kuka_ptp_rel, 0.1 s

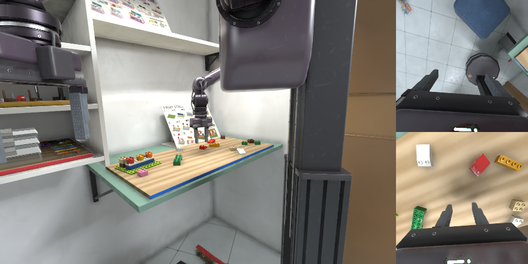R joints 81 99 -111 122 -63 -14 -17, 272 -412 87, 0 0 -100, -81 -59 0, 46. L joints -9 114 6 130 -71 16 135, 347 350 259, 0 0 -100, 0 -100 0, 110. Torso joints 802. Base. Camera 100 560 308, 19 -97 -17, -98 -19 -4

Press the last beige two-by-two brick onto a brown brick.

R: PTP_REL {A1 0.47, A2 5.13, A3 -1.99, A4 0.50, A5 1.37, A6 -0.35, A7 -3.56}
L: PTP_REL {A1 -0.46, A2 -0.02, A3 0.03, A4 -0.09, A5 0.27, A6 -0.28, A7 0.01}
SET_torso({t1 1.9})
